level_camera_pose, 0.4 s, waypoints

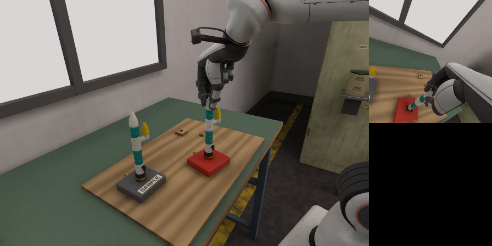R 70 232 622, -2 100 7, -29 -7 95, 10, tips 21 51 175, 34 82 178, 8 82 177, -14 61 80, -31 59 72. Camera 1290, -1 43 90, 100 2 0
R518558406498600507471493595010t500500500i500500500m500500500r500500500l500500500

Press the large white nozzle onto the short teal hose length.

R518558406499600507471493595013t500498500i500502500m500501500l501500500
